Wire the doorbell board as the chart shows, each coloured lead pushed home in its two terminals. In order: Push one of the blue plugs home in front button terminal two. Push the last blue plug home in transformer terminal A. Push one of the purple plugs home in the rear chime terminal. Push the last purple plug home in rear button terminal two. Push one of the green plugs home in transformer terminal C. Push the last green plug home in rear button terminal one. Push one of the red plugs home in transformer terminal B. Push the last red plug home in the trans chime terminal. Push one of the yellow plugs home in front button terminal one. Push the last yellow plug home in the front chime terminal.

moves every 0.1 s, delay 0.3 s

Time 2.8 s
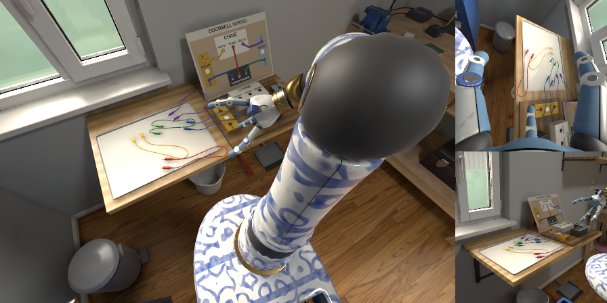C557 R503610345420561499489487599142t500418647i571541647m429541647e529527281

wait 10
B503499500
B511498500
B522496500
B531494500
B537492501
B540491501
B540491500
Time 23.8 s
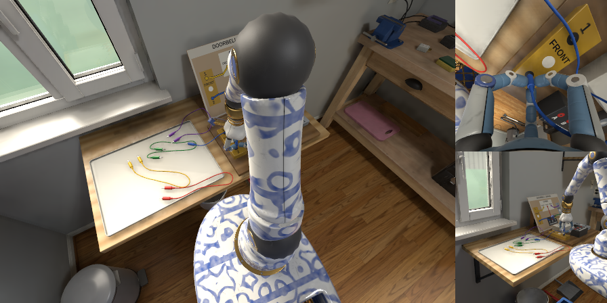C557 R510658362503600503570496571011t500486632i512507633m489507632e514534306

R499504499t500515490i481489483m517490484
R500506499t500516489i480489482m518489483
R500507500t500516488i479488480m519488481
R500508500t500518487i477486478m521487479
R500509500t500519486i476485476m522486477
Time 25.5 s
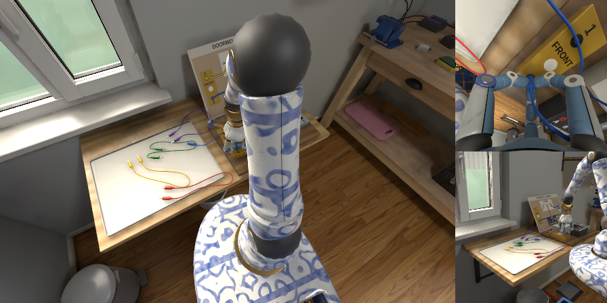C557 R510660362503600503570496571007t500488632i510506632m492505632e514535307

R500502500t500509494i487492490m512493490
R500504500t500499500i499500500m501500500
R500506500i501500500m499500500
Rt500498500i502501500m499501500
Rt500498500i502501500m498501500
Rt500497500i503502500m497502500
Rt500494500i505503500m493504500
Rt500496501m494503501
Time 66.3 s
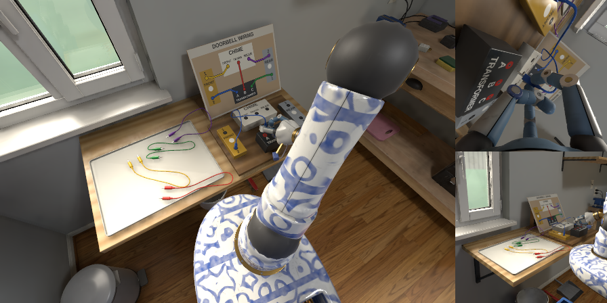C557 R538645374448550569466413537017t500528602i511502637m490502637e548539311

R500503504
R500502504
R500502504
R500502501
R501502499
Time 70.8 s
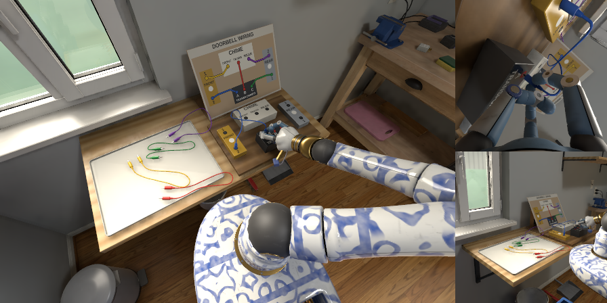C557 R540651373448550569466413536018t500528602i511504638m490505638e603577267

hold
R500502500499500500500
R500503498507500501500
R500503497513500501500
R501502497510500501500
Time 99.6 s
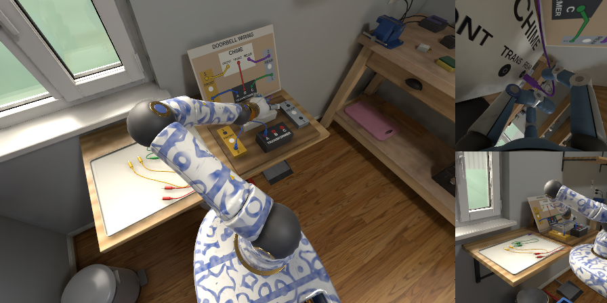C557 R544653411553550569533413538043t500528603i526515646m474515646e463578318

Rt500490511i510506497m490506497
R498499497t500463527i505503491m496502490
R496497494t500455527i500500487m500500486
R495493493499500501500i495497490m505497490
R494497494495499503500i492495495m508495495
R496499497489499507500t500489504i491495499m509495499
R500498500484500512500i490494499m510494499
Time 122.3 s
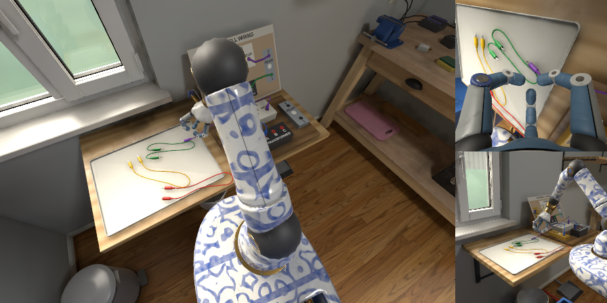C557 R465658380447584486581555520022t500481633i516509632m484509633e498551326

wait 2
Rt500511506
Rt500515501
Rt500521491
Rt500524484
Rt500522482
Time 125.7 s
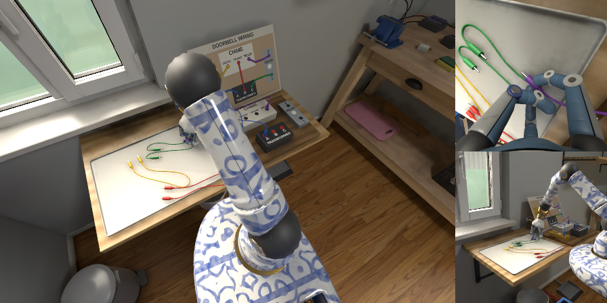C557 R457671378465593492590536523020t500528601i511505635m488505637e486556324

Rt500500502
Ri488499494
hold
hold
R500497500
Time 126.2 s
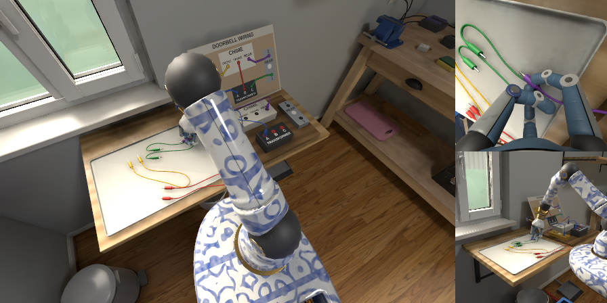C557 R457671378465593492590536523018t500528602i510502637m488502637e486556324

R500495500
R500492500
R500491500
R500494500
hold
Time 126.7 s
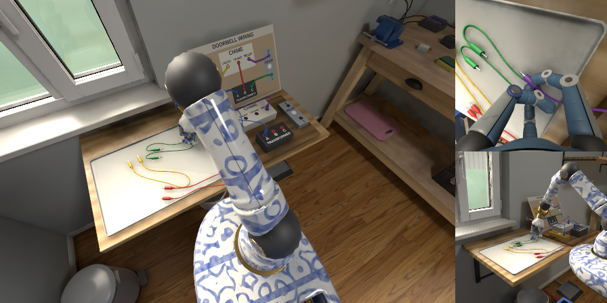C557 R457669378465593492590536523018t500528603i510502637m488502637e487555323

hold
Ri489498501m511498501
Ri485495492m515496494
Rm516495491
Rt500500499i485496489
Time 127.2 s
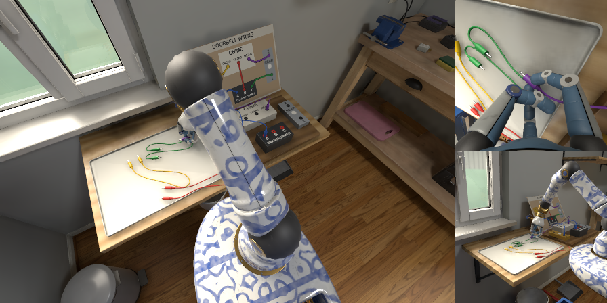C557 R457667378465593492590536523018t500528603i510502638m488502639e487554322

Rt500500498m515498491
Ri485499491m514499492
hold
hold
hold
R500497500
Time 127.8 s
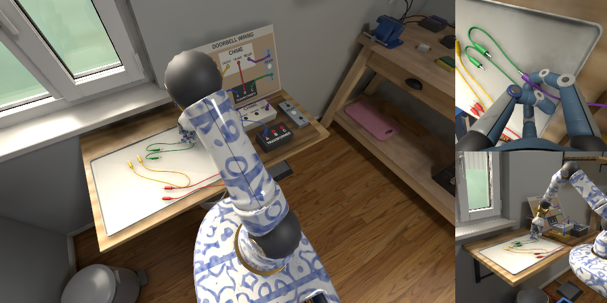C557 R457667378465593492590536523017t500528601i510499639m489499639e487554322

R501493500
R501486500501500500500
R502478500503500499500
R507469501507498498500
R512462502511496497500
R515458504514495496500
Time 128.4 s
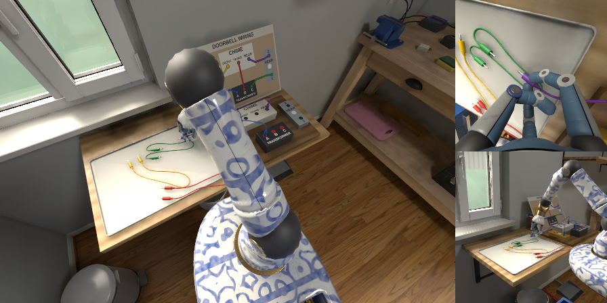C557 R457661378465594494591535524017t500528601i510499639m489499639e488551319

R517457505515494494500
R521461506515494493500
R526468508516494493500
R535481512516493493500
R543492514515493492500
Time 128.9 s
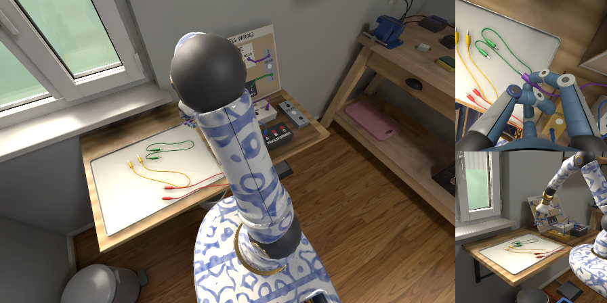C557 R466640381473595515590520539017t500528601i510499639m489499639e498537303

R548499517515493492500
R549500517515493491500
R548500517514494491500
R549500517514494490500
R550501518514493489500
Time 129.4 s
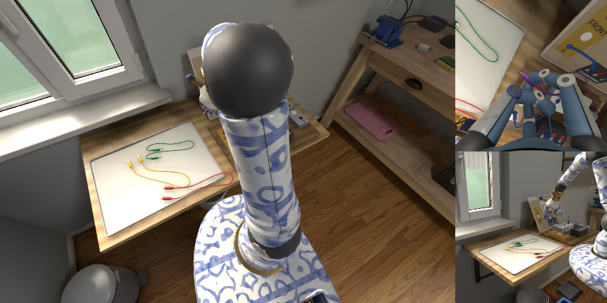C557 R489634389482590539585494553017t500528601i510499639m489499639e508532297

R548501517513493489500
R541500514511495490500
R533500512509496492500
R528500511508496493500e520501506
R526500509506496493500e523502505
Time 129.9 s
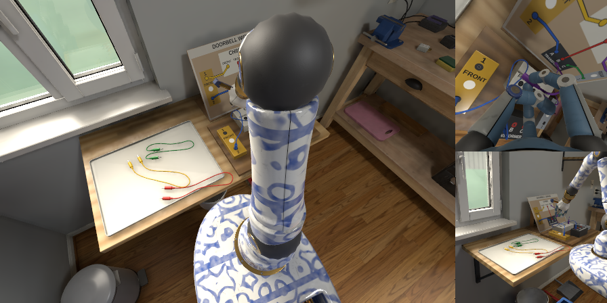C557 R515634399492581558575466557017t500528601i510499639m489499639e518531299

R521500507504497494500e527502504
R518500506504497495500e533502503
R517500506504497495500e534503502
R517499506504498495500
R517499506504498495500
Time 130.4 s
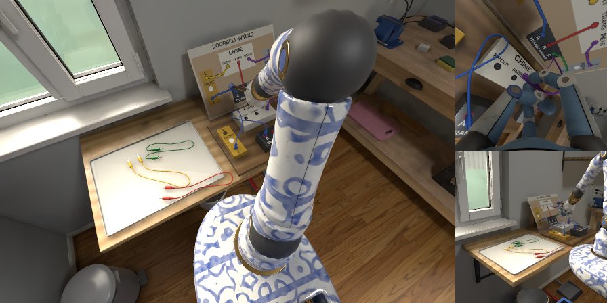C557 R527634404497576565567453557017t500528601i510499639m489499639e528532302

R526500510506496493500
R539500515508494489500
R547499518509494486500
R549500519509494485500
R546503517508494485500
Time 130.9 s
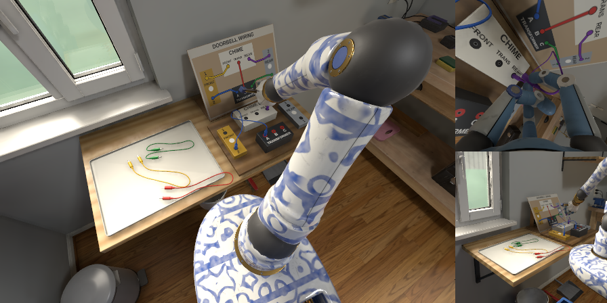C557 R542634409503568573555438556017t500528601i510499639m489499639e549536304

R544507516507494484500
R534515513506494484500
R524525509505495484500
R514528505503497486500
R507525503502498491500
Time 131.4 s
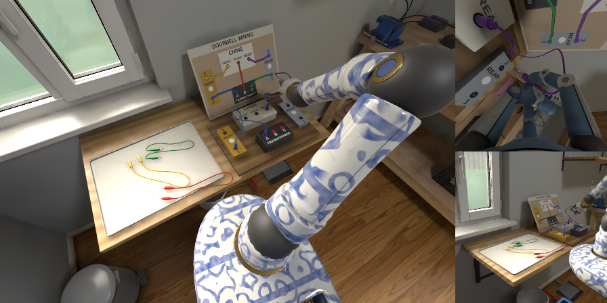C557 R566637418512556582528419551017t500528601i510499639m489499639e567546308

R503519501501499495500
R502511500
R500504499
R500501499
hold
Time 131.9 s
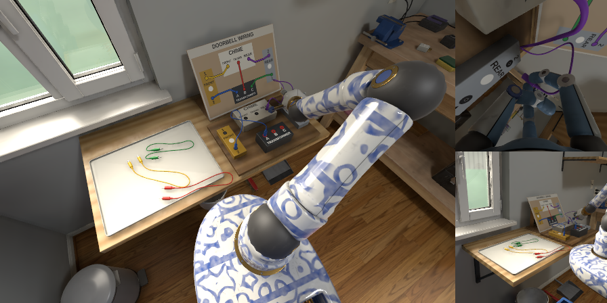C557 R571649420517551584513414549017t500528601i510499639m489499639e573554315

hold
hold
hold
R499505500500499500500e506505500
R498509500e509509502
R499509500e507508503
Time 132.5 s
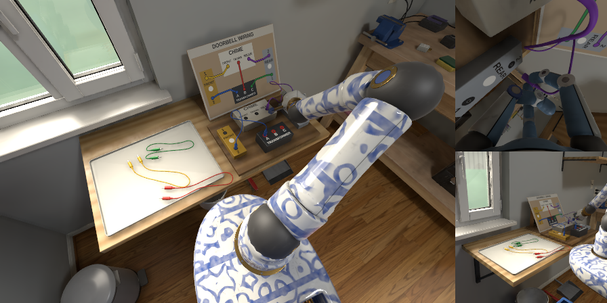C557 R571649419517551584513414549017t500528601i510499639m489499639e573554315

R499507500e504506503
R501505502e503505502
R503503503e502504502
R503502503e502503502
R502502502e502502502
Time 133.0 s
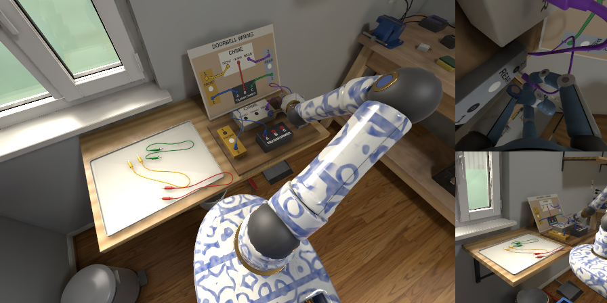C557 R570653420517551584513414549017t500528601i510499639m489499639e576558317

R501503501e501502501
hold
R500502499
R500503499
R499505499
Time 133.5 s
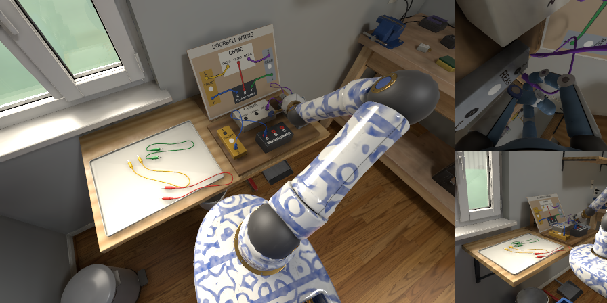C557 R572654421516551584513414549017t500528601i510499639m489499639e577560318

R499505499
R500504499
hold
hold
R500500500
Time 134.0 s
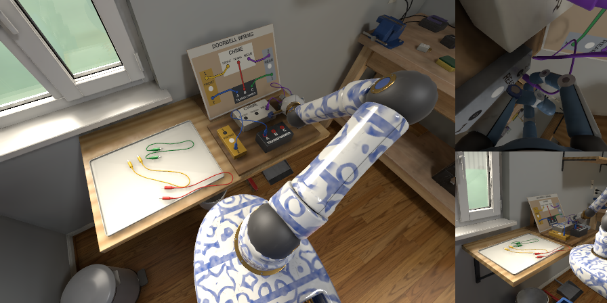C557 R571656420517551585513414549017t500528601i510500639m489501639e577561318

hold
hold
Ri509505499m492505498
Ri508506499m492506499
Ri507507498m493507498
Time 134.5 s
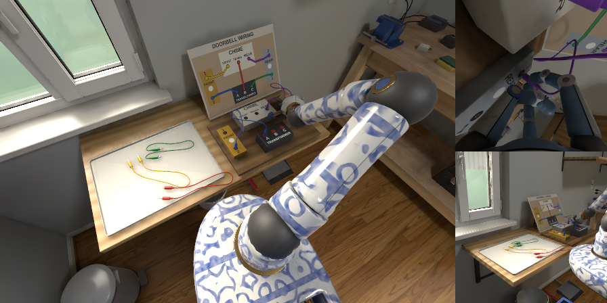C557 R571656420516551584513414549017t500528601i510500639m489500639e577561318

Rt500500501i512510503m488509503
Ri513510506m488509506
Rt500500502i506506506m494506506
Rt500500501i502503504m499503504
Ri500502504m500502504
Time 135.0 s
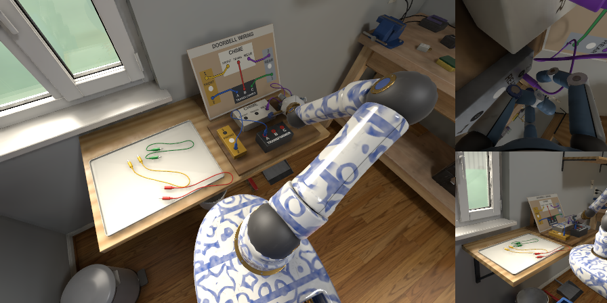C557 R571656420516551584513414549038t500528601i523511640m476511640e577561318

hold
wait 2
R499498496t500477521i507504494m494504494
R498496492t500453530i502501487m498501487
R498494492498500501500i500500487m500500487
R499492494494500501500i495497492m505497492
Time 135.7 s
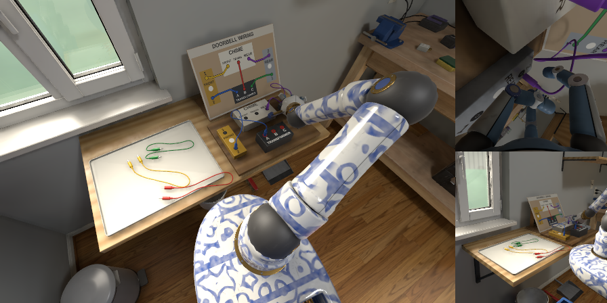C557 R571656420516551584513414549044t500528603i527515646m473515646e577560318

R501493497487500502500i492495497m508495497
R502496500480500503500i490494500m510494500
R501498502478500504500t500502499i498499498m502499498
R500498504480500504500t500509495i492495493m508496493
R501497505483500504500t500500501i496498500m504498500
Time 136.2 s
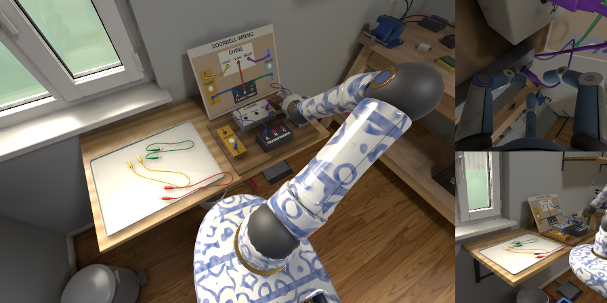C557 R571653417515562577515422561031t500482632i523513633m477513633e566551317

R501496506483501503500t500500499i492496498m508496498
R502497505482501503500t500495503i503502504m497502504e457510527
R502501508476500503500t500497501i501501502m499501502e473523532
R505506511469500504500i502501502e487543543
R505508511468500504500e499555545
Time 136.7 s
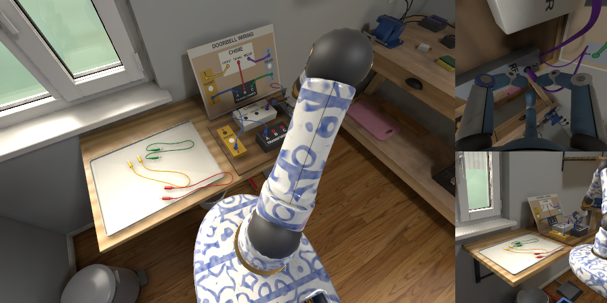C557 R571653419508586551519448583016t500484631i514508630m486508630e539548329

R503508507476500503500
R502506502485500502500
hold
hold
hold
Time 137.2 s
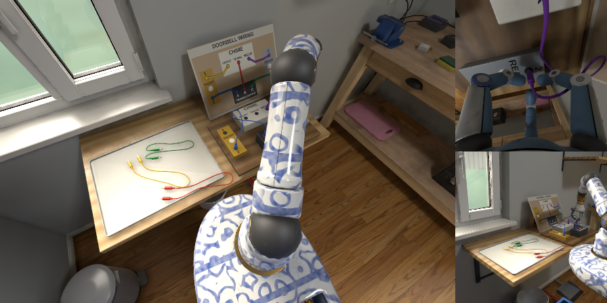C557 R572656422502600507520493598022t500482632i516509632m484510632e538571347

hold
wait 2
R499501500t500505500i497498500m504498500
R497502500i496498500m504497500
R497502500t500505500i496498500m504497500
Rt500504500i496498500m504497500
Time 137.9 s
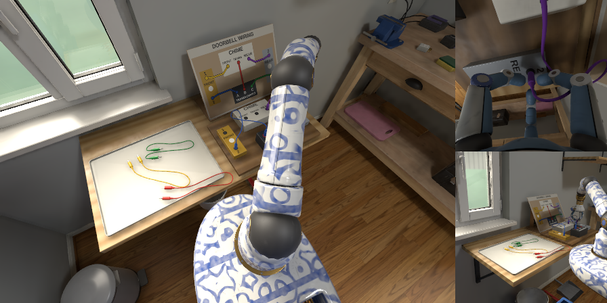C557 R572657422501600504520496598021t500482632i516509632m484510632e538572348

Rt500499500i496498500m504498500
R499500500i501500500m504498500
R499502499i501500500m505498500
R499503499t500503498i495497497m504498497
R500504499t500511494i485491489m513493489
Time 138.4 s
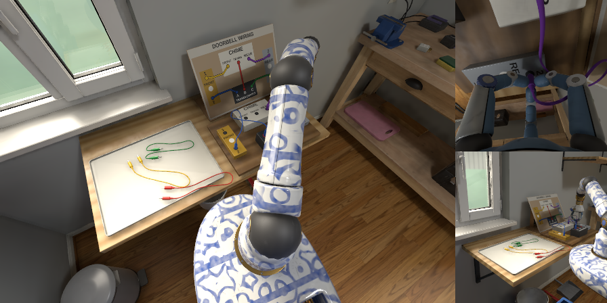C557 R571658422501600504520496598010t500486633i512507633m490506633e537572348

R500506499t500515490i480488483m517490483
R500507500t500515490i480488483m517490483
R500508500t500517488i478487480m520488480
R500509500t500519486i476486477m522487478
R500509500t500519485i476485475m523487476
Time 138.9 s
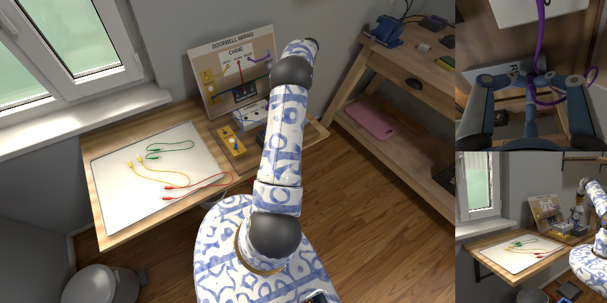C557 R571659421501600504520496598007t500487632i510507632m493505631e537572348

Rt500519485
hold
hold
R500500501
hold
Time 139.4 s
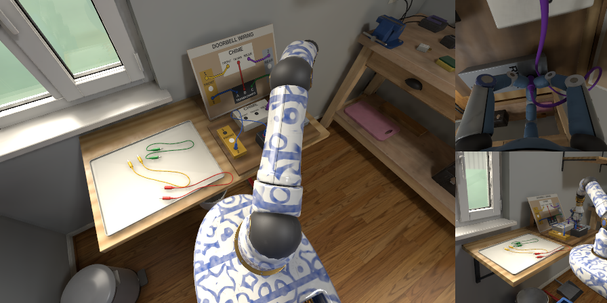C557 R571660421501600504520496598007t500487632i510507632m492505631e538572348

hold
hold
R500500500
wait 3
Ri476485476
R499503500t500513490i483489484m515491484
R499505500t500502497i496497495m501499496
Rt500494501i505502501m492504501
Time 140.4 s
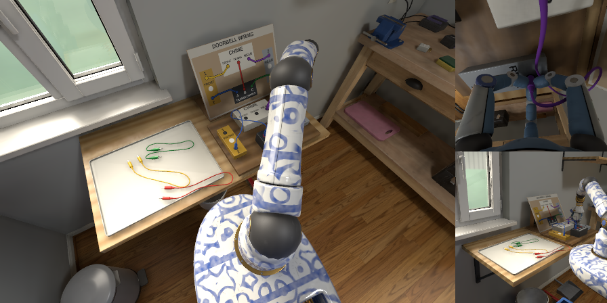C557 R571660421501600504520496598007t500487632i510507632m493505631e538572348

Rt500493502i507503502m490505502
Rt500493503i508503503m490506503
Rt500497501i504502501m495503502
Ri501500500m499501500
hold
R500499500t500501500
